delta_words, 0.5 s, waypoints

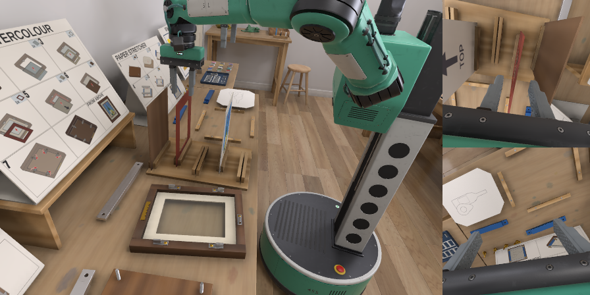R 43 207 1103, 0 100 0, -33 0 -94, 110. L -91 277 730, 0 100 -1, -99 0 16, 39. Base. Camera 1316, 4 54 84, 100 -7 0

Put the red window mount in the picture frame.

R near 1 tipaway 0 L down 29 away 13 tipaway 0 B500500500
